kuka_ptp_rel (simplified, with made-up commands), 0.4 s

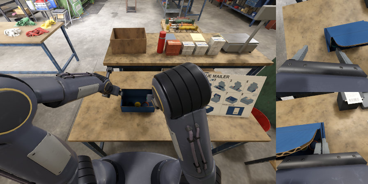R joints -57 48 -49 123 -1 -11 24, 508 -109 132, 67 -1 -74, -3 -100 -2, 2. L joints -57 21 -48 118 -18 21 7, 481 150 222, 51 -4 -86, -26 -96 -11, 92. Torso joints 527. Base. Head 0 50. Camera 49 1 737, 64 0 -77, 0 -100 0

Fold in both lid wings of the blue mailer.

R: GRIP(0.0)
L: PTP_REL {A1 10.52, A2 5.06, A3 15.35, A4 -21.08, A5 7.75, A6 31.74, A7 -34.95}
L: GRIP(110.0)
